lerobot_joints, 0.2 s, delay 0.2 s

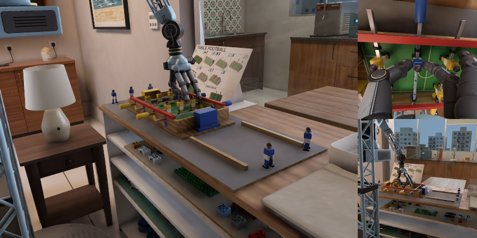R joints -31 62 -29 110 61 22 43, 670 52 87, 1 -9 -100, 8 -99 9, 20, tips 0 -22 175, 30 98 175, 0 21 177, -30 94 176. Torso joints 732. Base. Camera 53 -1098 420, 44 84 -32, 88 -48 -6
{"j1.pos": -31.0, "j2.pos": 62.2, "j3.pos": -28.6, "j4.pos": 109.6, "j5.pos": 60.9, "j6.pos": 22.4, "j7.pos": 43.0, "grip.pos": 13, "thumb_x.pos": 0.0, "thumb_y.pos": -22.2, "thumb_z.pos": 175.2, "index_x.pos": 30.3, "index_y.pos": 98.3, "index_z.pos": 175.3, "middle_x.pos": 0.0, "middle_y.pos": 20.7, "middle_z.pos": 177.3, "ring_x.pos": -30.3, "ring_y.pos": 94.4, "ring_z.pos": 176.2, "t1.pos": 731.6, "forward.pos": 0.0, "left.pos": 0.0, "turn_left.pos": 0.0}

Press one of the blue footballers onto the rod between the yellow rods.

{"j1.pos": -36.5, "j2.pos": 56.0, "j3.pos": -34.2, "j4.pos": 112.5, "j5.pos": 55.2, "j6.pos": 27.2, "j7.pos": 47.2, "grip.pos": 21, "thumb_x.pos": 0.0, "thumb_y.pos": -28.2, "thumb_z.pos": 175.2, "index_x.pos": 30.3, "index_y.pos": 119.8, "index_z.pos": 161.5, "middle_x.pos": 0.0, "middle_y.pos": 27.0, "middle_z.pos": 176.9, "ring_x.pos": -30.3, "ring_y.pos": 113.1, "ring_z.pos": 166.4, "t1.pos": 731.8, "forward.pos": 0.0, "left.pos": 0.0, "turn_left.pos": 0.0}
